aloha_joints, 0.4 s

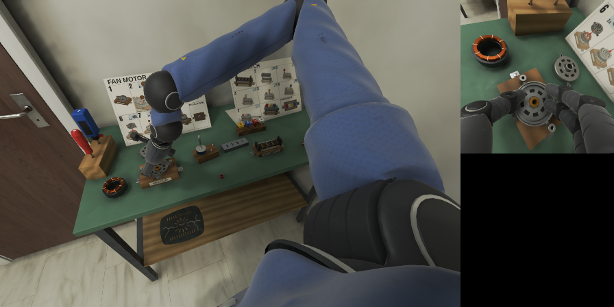R joints 112 43 -113 137 -64 -28 -131, 671 -124 80, 55 17 -82, 59 -78 23, 32, tips 0 -32 177, 15 22 178, -15 22 178. Torso joints 570. Base. Camera 120 -57 571, 57 -45 -69, -62 -79 0
[1.963, 0.742, -1.966, 2.396, -1.117, -0.490, -2.280, 0.21, 0.000, -0.032, 0.177, 0.015, 0.022, 0.178, -0.015, 0.022, 0.178, 0.570, 0.000, 0.000, 0.000]

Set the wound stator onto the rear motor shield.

[1.978, 0.744, -1.956, 2.399, -1.128, -0.470, -2.273, 0.16, 0.000, -0.024, 0.176, 0.015, 0.022, 0.178, -0.015, 0.023, 0.178, 0.570, 0.000, 0.000, 0.000]
